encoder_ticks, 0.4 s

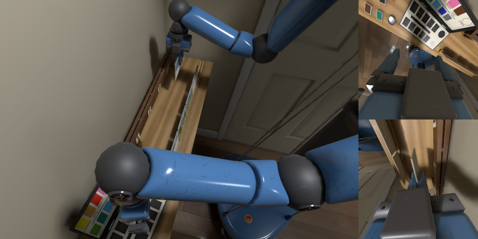R joints 25 13 97 -3 -109 -96, 466 -406 173, -2 -5 -100, 94 -34 0, 7. L joints -3 32 81 0 -114 3, 610 188 252, 0 0 -100, 0 -100 0, 94. Torso joints 845. Base. Camera 547 301 758, -8 -56 -82, -99 10 3
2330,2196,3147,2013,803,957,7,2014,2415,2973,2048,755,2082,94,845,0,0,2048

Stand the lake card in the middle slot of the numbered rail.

2194,2251,3112,1997,776,1086,0,2014,2415,2974,2048,755,2082,94,845,0,0,2048
